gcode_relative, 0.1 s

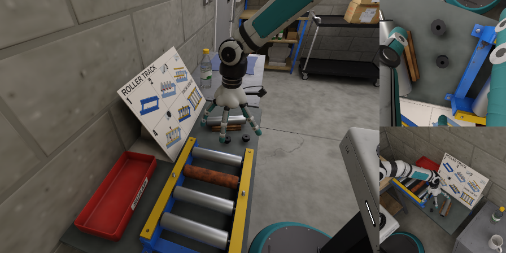R 499 -122 97, 0 0 -100, 60 80 0, 158, tips 0 -88 148, 107 -35 134, 52 71 148, -52 71 148, -108 -35 133. Base. Camera 425 426 527, 29 -72 -63, -94 -34 -5

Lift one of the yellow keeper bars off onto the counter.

G4 P0
